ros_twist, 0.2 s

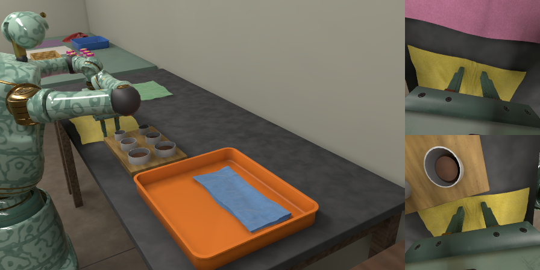R 417 -133 13, 0 0 -100, -100 7 0, 39. L 439 113 13, 0 0 -100, 100 -7 0, 39. Base. Camera 75 -1483 606, 44 80 -41, 87 -50 -4

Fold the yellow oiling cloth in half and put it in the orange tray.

right_twist: {linear: {x: 0.003, y: 0.003, z: 0.000}, angular: {x: 0.00, y: 0.02, z: -0.01}}
right_gripper: {position: 0.037}
left_twist: {linear: {x: 0.000, y: 0.002, z: 0.000}, angular: {x: 0.00, y: 0.00, z: 0.00}}
left_gripper: {position: 0.037}
cmd_vel: {linear: {x: 0.000, y: 0.000}, angular: {z: 0.00}}
